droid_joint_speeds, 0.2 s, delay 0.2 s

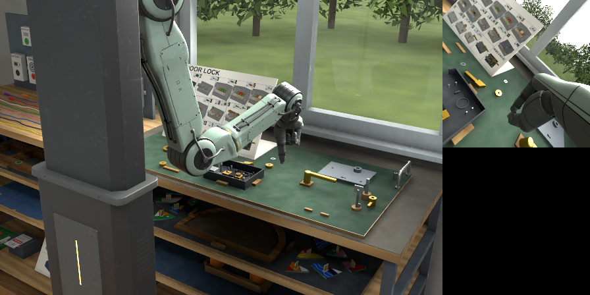R joints 18 9 102 22 -79 -34, 611 -75 98, 3 1 -100, 95 30 3, 0, tips 19 41 149, 23 65 151, 8 54 75, -13 51 67. Torso joints 767. Base. Camera -799 -758 735, 78 51 -37, 55 -83 1

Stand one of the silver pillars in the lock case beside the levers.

[0.02, -0.36, 0.39, 0.29, -0.17, -0.39, 1.00, 0.008, 0.003, 0.000, 0.000, 0.000, 0.000, 0.000, 0.000, 0.000, 0.000, 0.000, 0.000, 0.000, 0.000, 0.000, 0.00]
